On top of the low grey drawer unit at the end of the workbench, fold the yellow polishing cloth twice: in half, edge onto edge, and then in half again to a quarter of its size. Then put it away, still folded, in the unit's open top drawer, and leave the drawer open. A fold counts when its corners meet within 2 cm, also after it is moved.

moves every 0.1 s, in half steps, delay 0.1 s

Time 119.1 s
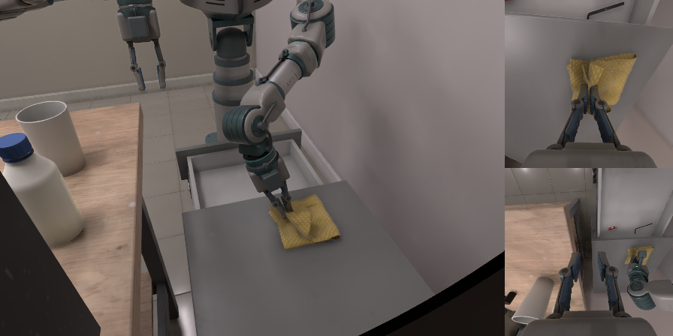C538 R445567413503599487597500525030e366526434 L514626374537593492590467529002e531549445

L496502507498498489500e446538521
L507506514e466528513
L508502512501500496500e482510508
hold
hold
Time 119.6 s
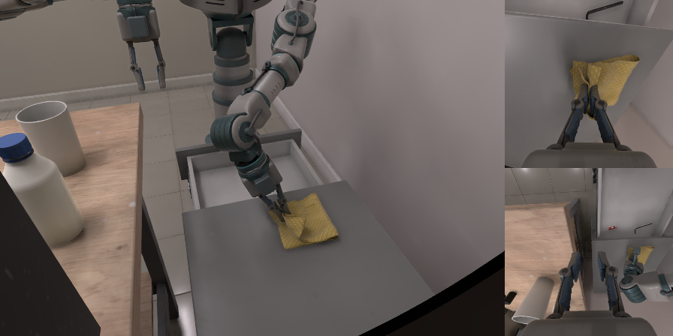C538 R445567413503599487597500525030e366526433 L512628374545589492586459530002e522555448

hold
hold
hold
hold
L503496505499500504500
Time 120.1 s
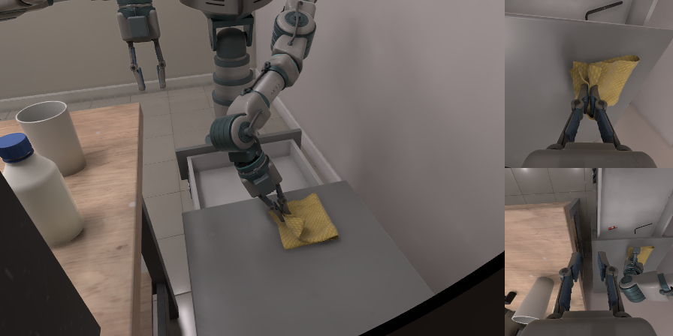C538 R445567413503599487597500525030e366526433 L512628374545589492586459530002e522555448

L502496502500500508510
L500496502500500510506
L499494506500502510509
L501494506498502510500
L503496505497502512509
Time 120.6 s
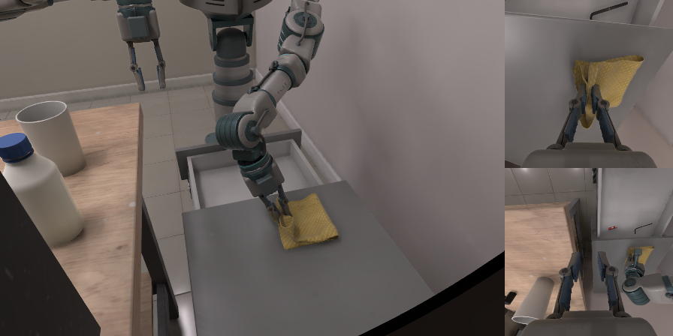C538 R445567413503599487597500525030e366526433 L512628374539592492589465529011e526556447

L501496504499502512500
L499496504500502510505
L497496503500502510500
L498496502498502510506
L496496501498502510500
